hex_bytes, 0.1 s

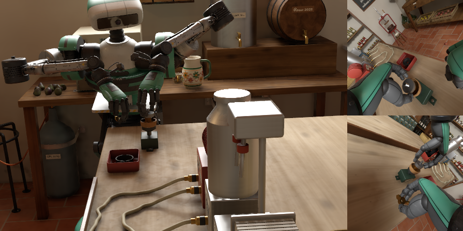R -221 567 1856, 0 100 1, 69 1 -72, 13, tips 15 29 124, 24 58 126, 7 56 125, -10 43 56, -22 42 51. L -110 509 1750, -1 100 0, 39 0 92, 45, tips 15 -17 124, 24 -76 126, 7 -77 125, -10 -41 61, -22 -40 55. Base. Camera 640, -1 29 96, 100 4 0

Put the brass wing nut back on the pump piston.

800800800800800800FFF8008008008008008008008008008008008008008008007FF80776D80080080089D800800800800800800800800800800800800800800800800800800
